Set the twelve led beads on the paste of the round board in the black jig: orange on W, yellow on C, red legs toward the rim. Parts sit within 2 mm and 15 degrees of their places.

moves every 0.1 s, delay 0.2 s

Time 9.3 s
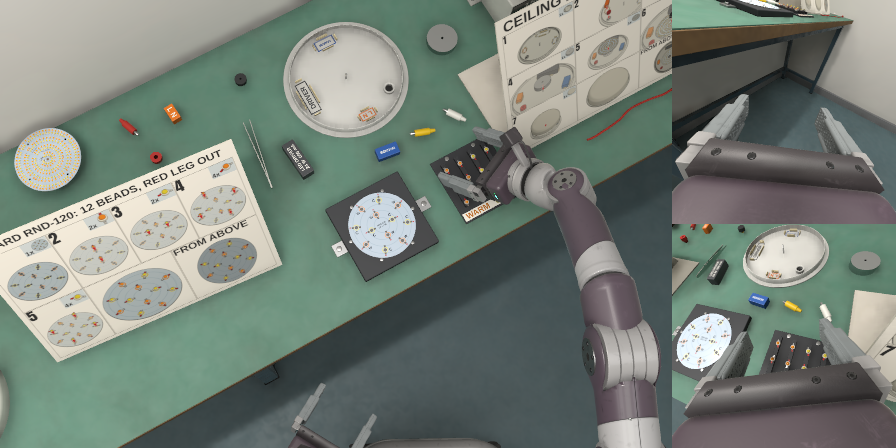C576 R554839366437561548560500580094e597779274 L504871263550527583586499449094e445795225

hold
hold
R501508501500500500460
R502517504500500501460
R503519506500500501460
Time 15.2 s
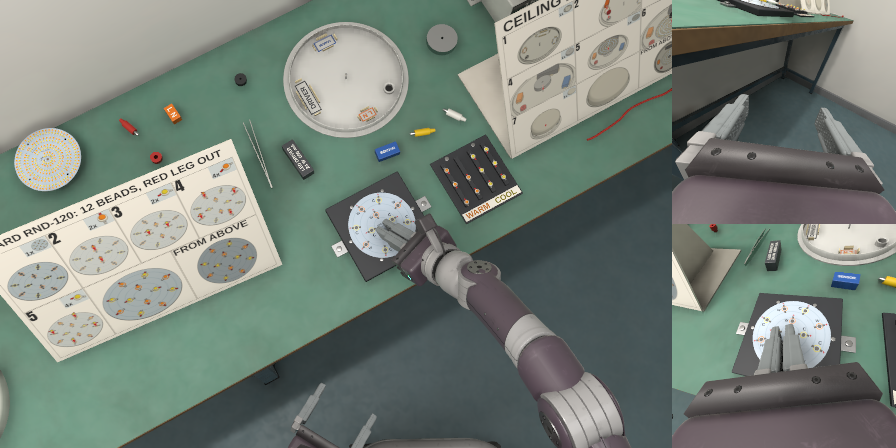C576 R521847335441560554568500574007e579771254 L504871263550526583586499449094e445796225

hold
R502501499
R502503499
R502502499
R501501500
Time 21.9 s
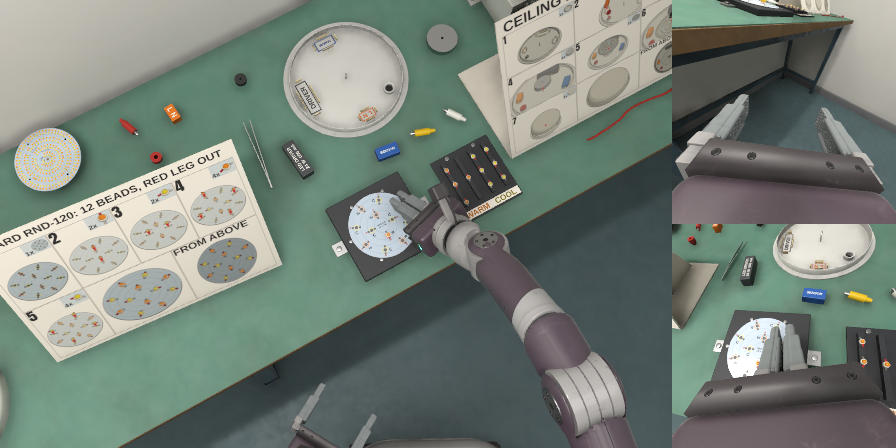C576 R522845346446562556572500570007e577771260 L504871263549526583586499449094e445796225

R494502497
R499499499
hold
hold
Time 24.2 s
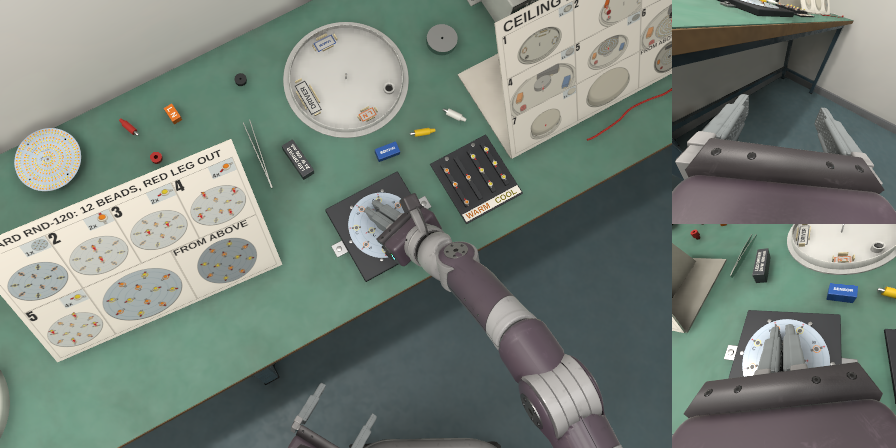C576 R516849344446562557572500569009e574775260 L504871263550526583586499449094e445796225

R501500499
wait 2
R503495500
R506490501
R516487504
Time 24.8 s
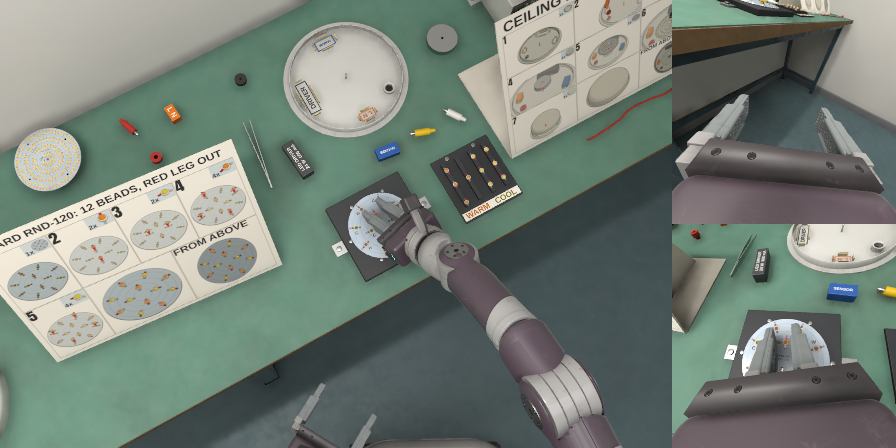C576 R516849344446562557572500569022e575775260 L504871263550526583586499449094e445796225

R527488507
R536491509
R542495511
R545498512
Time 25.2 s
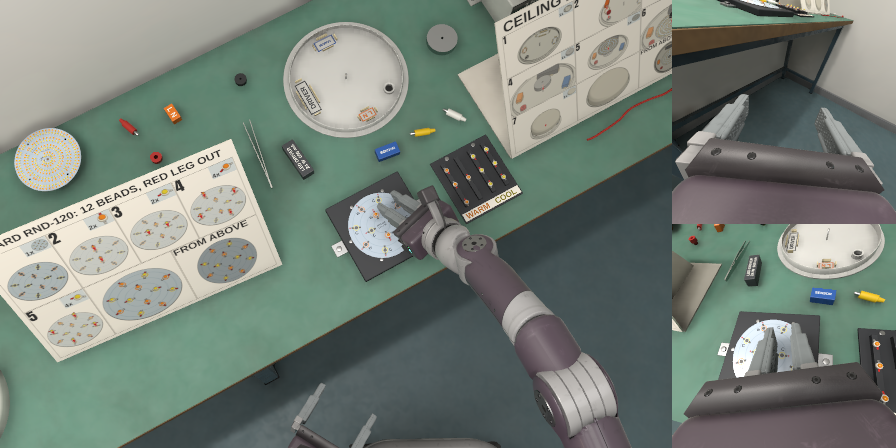C576 R527845347446562557572500569022e580771261 L504871263550526583586499449094e445796225

R545499511500501500500
R545499512
R545500512
R545502512
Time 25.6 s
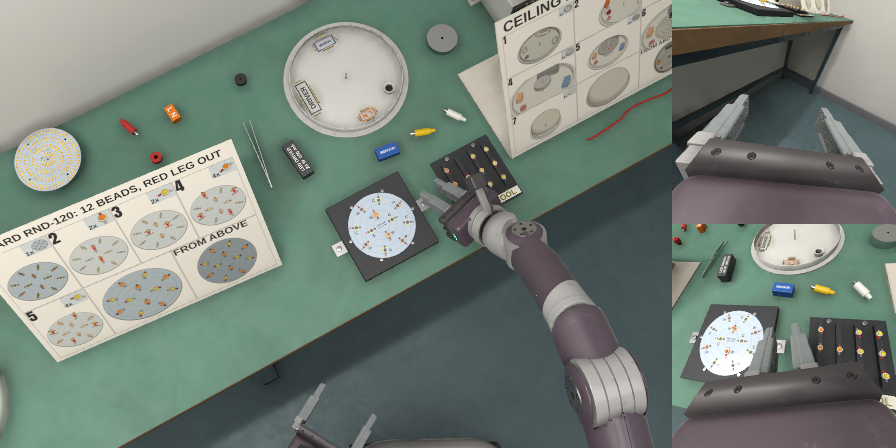C576 R546844353446562557573501569022e590770263 L504871263550526583586499449094e445796225

R543503511
R536506509
R527508507
R516506504501501500500
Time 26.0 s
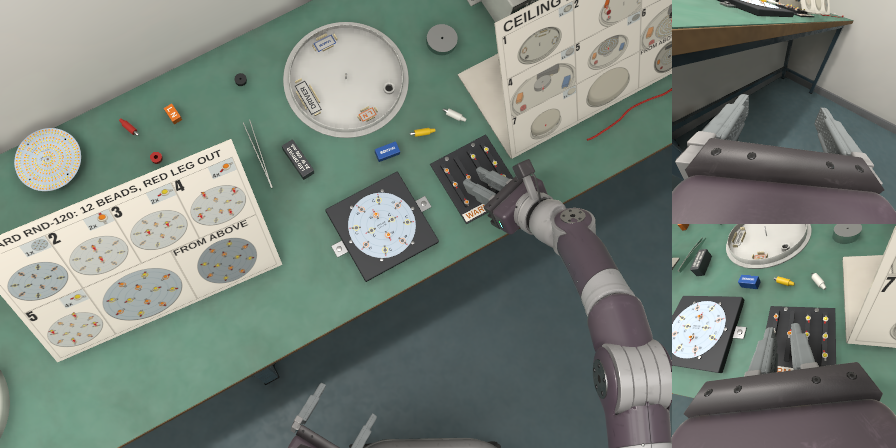C576 R564846357446562557573501569022e599772267 L504871263550526583586499449094e445796225

R507502501
hold
hold
hold
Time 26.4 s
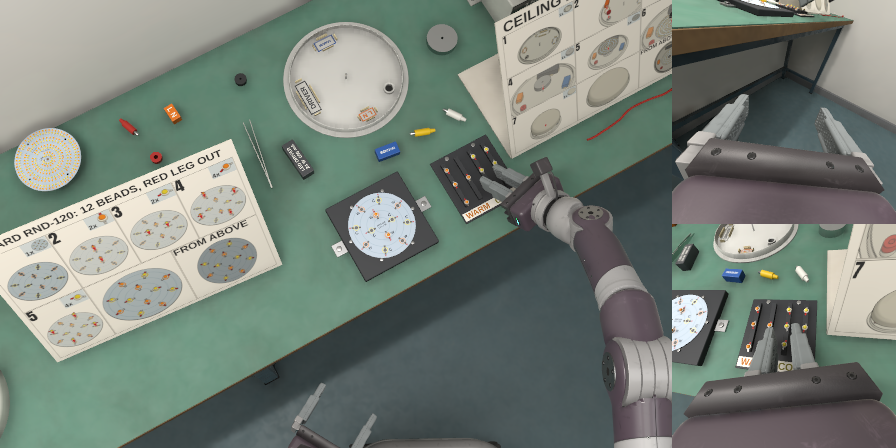C576 R568848359446561558573500568022e602774268 L504871263550526583586499449094e445796225

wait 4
R500499499
hold
hold
hold
R500501498
R499503498499500500500
R499504498
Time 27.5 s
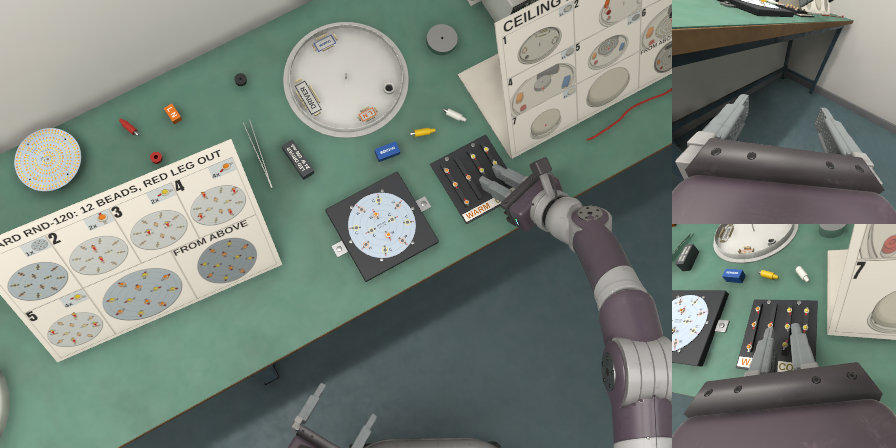C576 R568848359446562558573500568022e601774268 L504871263550526583586499449094e445796225

R500503499
hold
R501500499
R501500499500500500485
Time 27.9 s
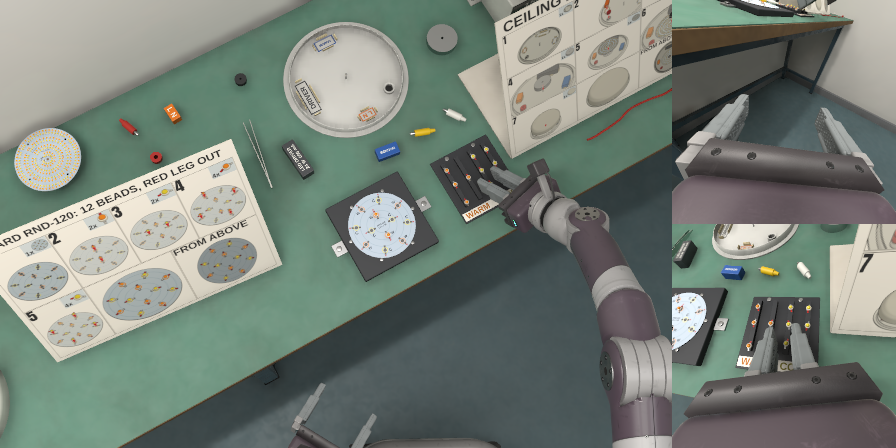C576 R567850358446562557573501568022e601775268 L504871263550526583586499449094e445796225

hold
hold
hold
hold
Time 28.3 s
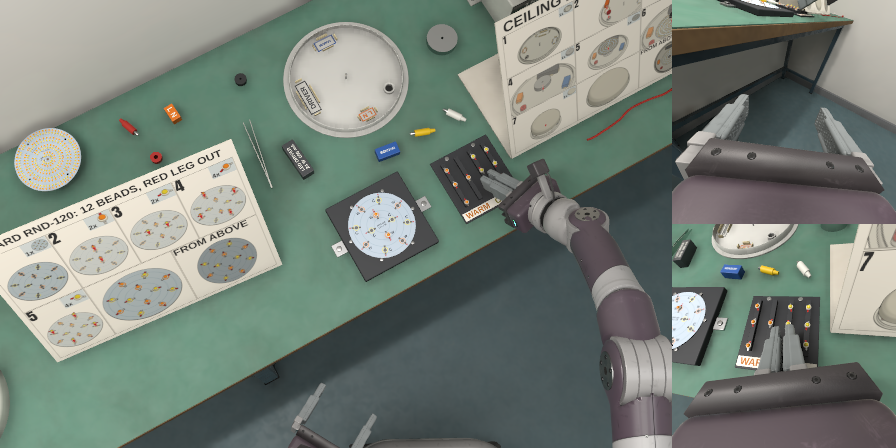C576 R567850358446562557573501568007e601775268 L504871263550526583586499449094e445796225

hold
R500494499501501500500
R498489498501502500500
R493487496500506500500
R488487495500511500500
R483490494500515500500
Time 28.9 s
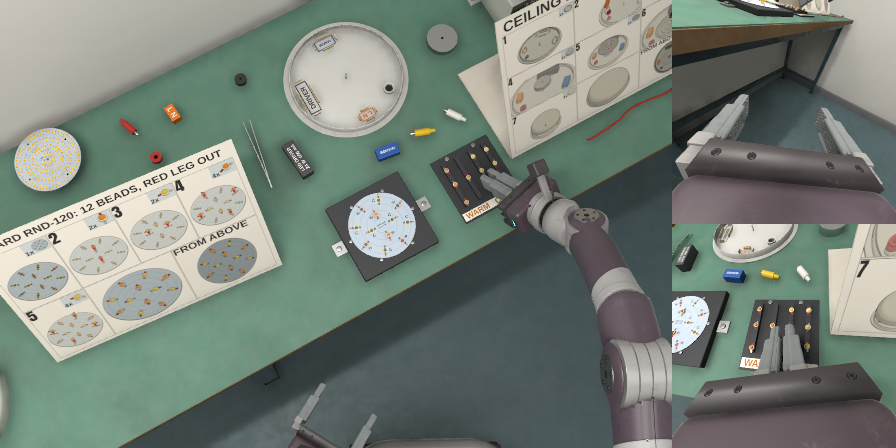C576 R566847358449562560576500565007e599772266 L504871263549527583586499449094e445796225

R480494493500518500500
R480497492500519500500
R481498491500519500500
R481499491500519500500
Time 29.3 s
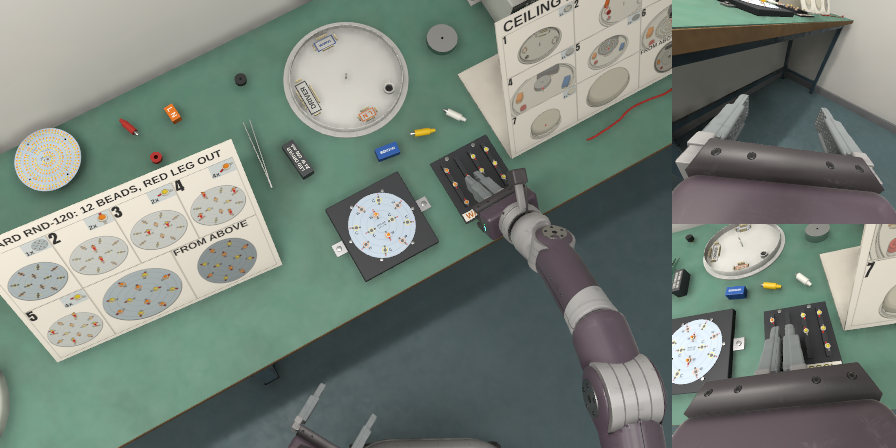C576 R558844355466562571590500543007e591769258 L504871263550526583586499449094e445796225

R480499491500518500500
R480499491500518500500
R481499491500519500500
R481499491500519500500
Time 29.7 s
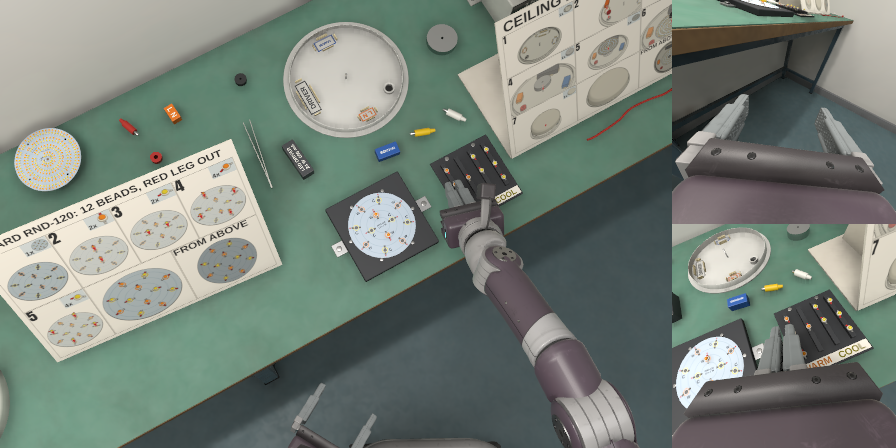C576 R549844352487562577599500516007e582777251 L504871263550527583586499449094e445795225

R481499491501519500500
R481499491501519500500
R481499491500519500500
R481499491500519500500
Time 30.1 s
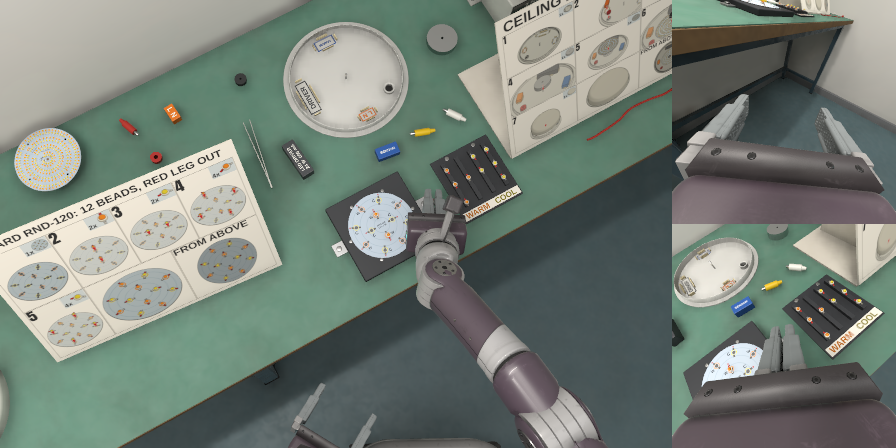C576 R540844348510562578599500487007e571783250 L504871263549527583586499449094e445796225

R481500491500518500500
R481502491500518500500
R482505491500518500500
R485506492501515500500
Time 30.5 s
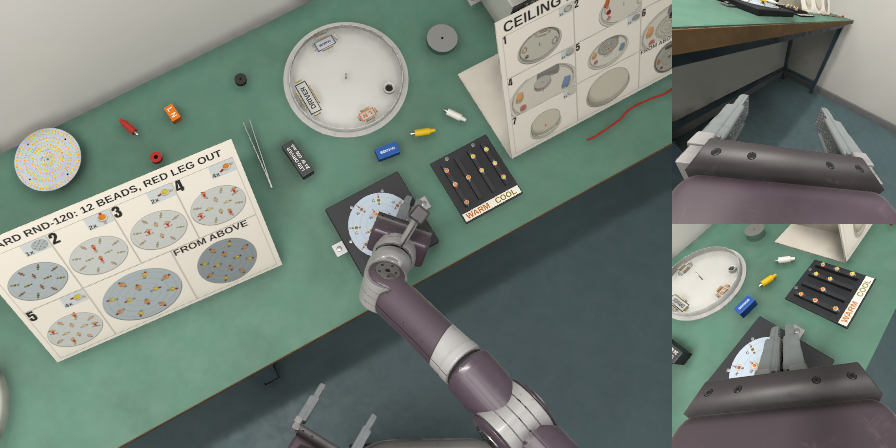C576 R531844345532562572592500460007e558791254 L504871263549527583586499449094e445795225

R489506494501511500500
R495504496500507500500
R499501497
Re497497501
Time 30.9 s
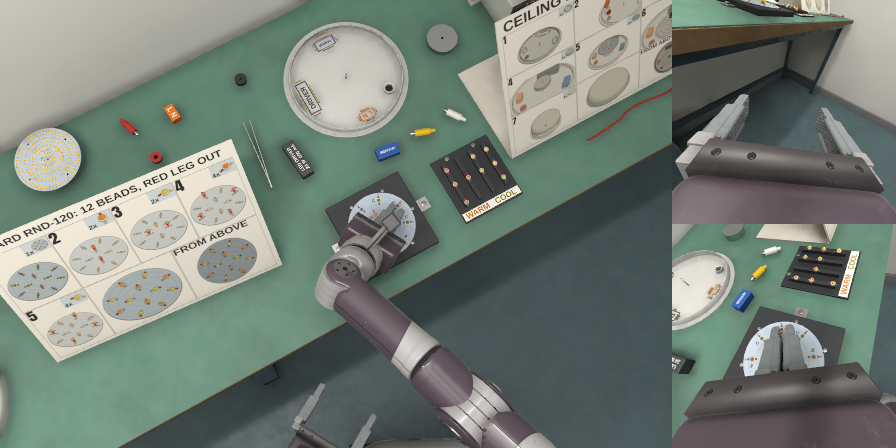C576 R526847342544562565583500444007e549803257 L504871263549527583586499449094e445795225

hold
R501499500
hold
hold
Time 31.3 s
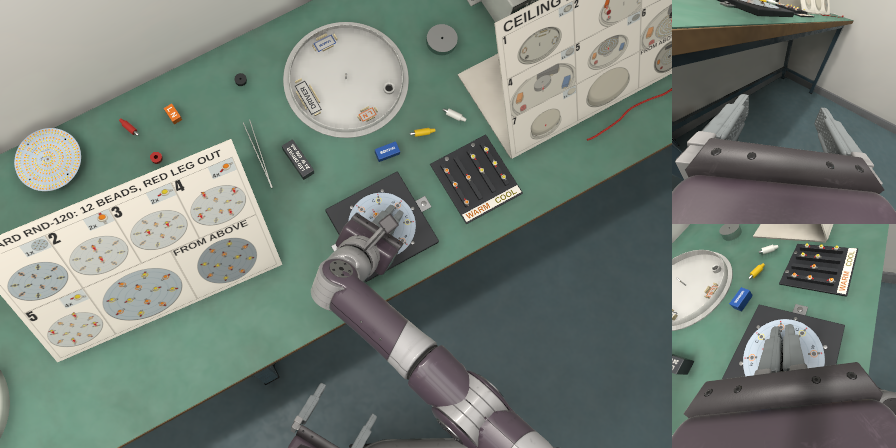C576 R525847342544562565583500444007e549802257 L504871263549526583586499449094e445796225

hold
R502501500
R503504501
R503504501
R502502500
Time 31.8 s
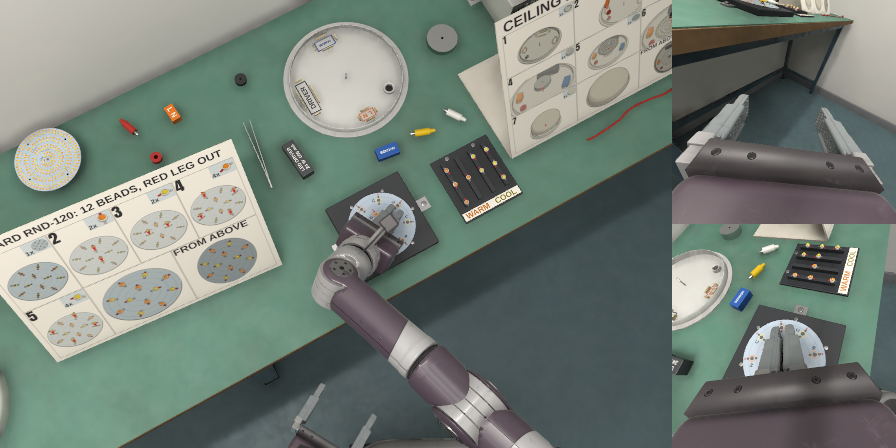C576 R526848343544562565583500444007e549803257 L504871263550526583586499449094e445796225

R501501499
R501501499
hold
hold
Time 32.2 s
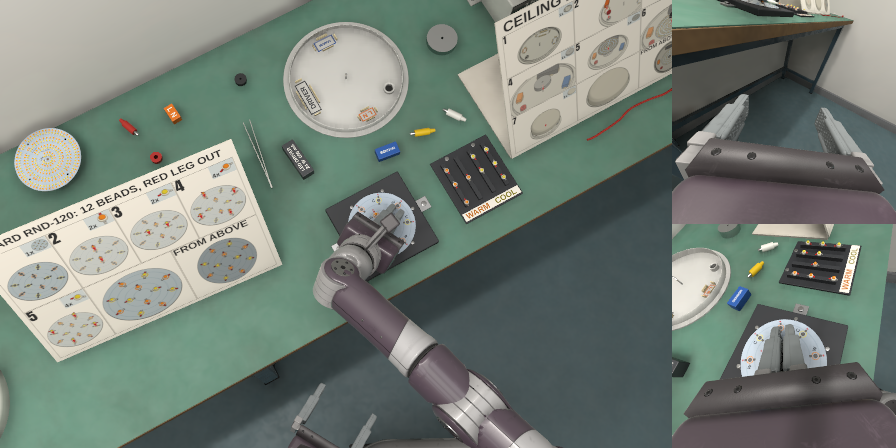C576 R526849343544562565583500444007e549804257 L504871263550526583586499449094e445796225

hold
R501499498500500499515
hold
hold
hold
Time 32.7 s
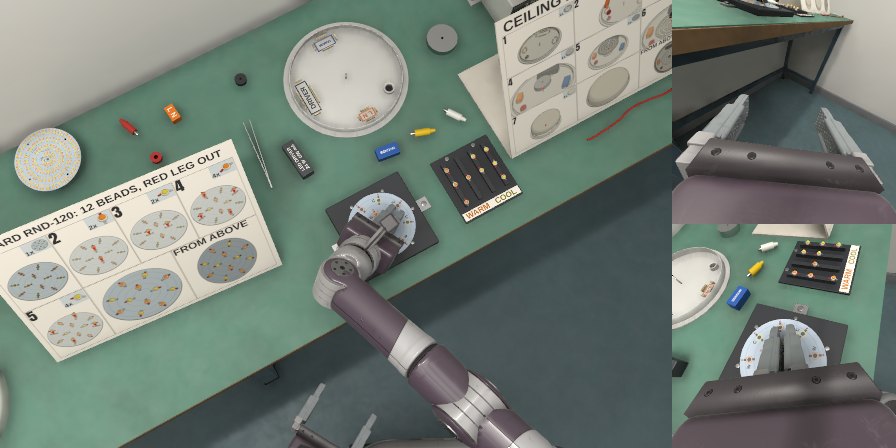C576 R526849343545561565583499444022e549804257 L504871263550526583586499449094e445796225

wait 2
R502494500
R503489501500498501500
R507487504500494501500
R513487507500490500500
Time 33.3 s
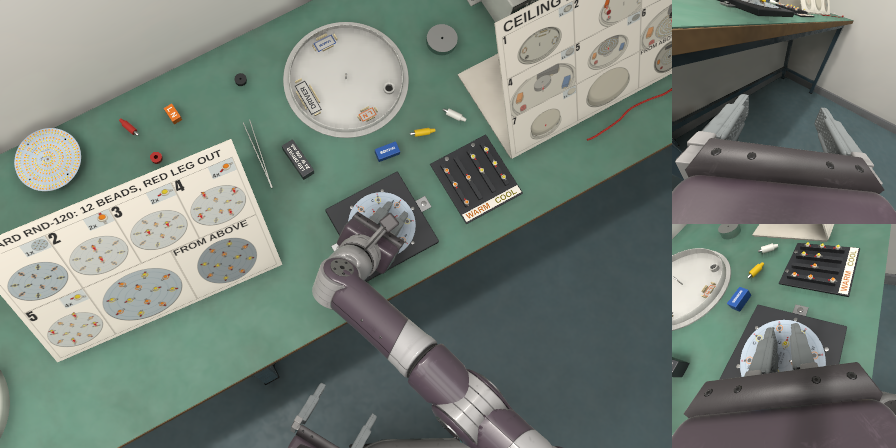C576 R526847343544562566583499445022e550802257 L504871263550526583586499449094e445796225

R518491509501486500500
R519496510501483500500
R520498511500483500500
R520498511500483500500
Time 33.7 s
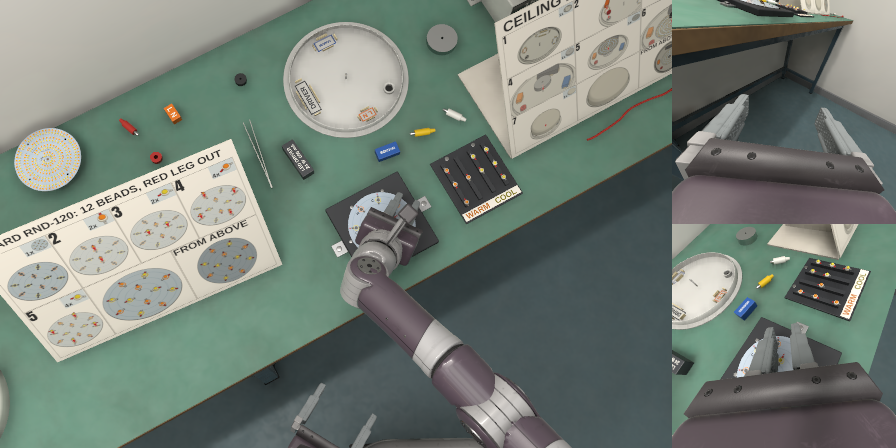C576 R533844347530561574593500463022e559790254 L504871263550526583586499449094e445796225

R520499511500483500500
R520499510500482500500
R521498511500482500500
R521498511500483500500
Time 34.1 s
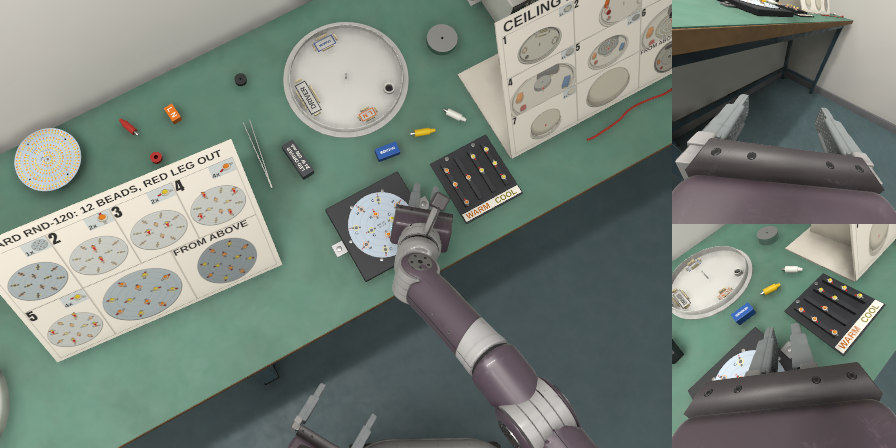C576 R541844352510561579599499488022e571783253 L504871263550526583586499449094e445796225

R520499510500483501500
R520499510500482501500
R520498511500482500500
R520499511500483500500
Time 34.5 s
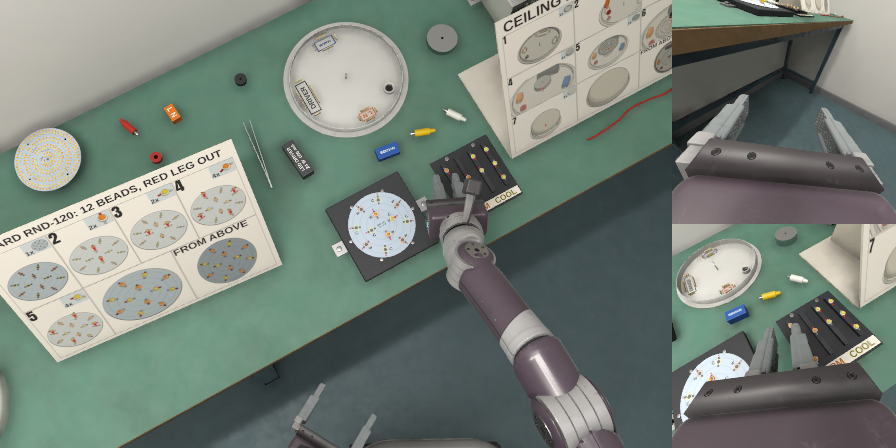C576 R550844357488561578599500515022e581778255 L504871263550526583586499449094e445796225

R520499511501483500500
R520499510501483500500
R520498510500482501500
R520499510500482501500
